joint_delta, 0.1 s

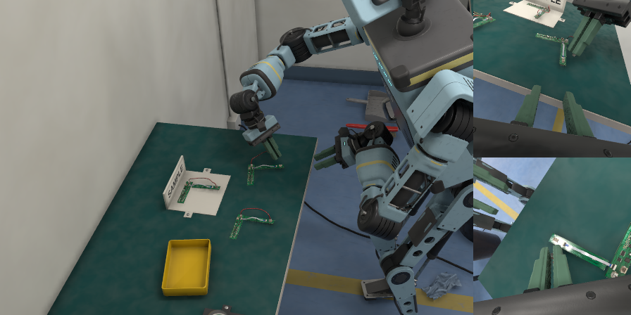R joints 83 33 -80 85 -80 83 -68, 438 -113 39, -41 35 -84, 85 48 -21, 6. L joints 51 10 -99 119 -32 -102 -97, 310 -50 42, 85 -16 -50, -18 -98 0, 34. Torso joints 457. Base. Camera 605 1305 1289, -2 -75 -66, -99 10 -8

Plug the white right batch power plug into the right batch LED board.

R543477454553416512680499 B500500500
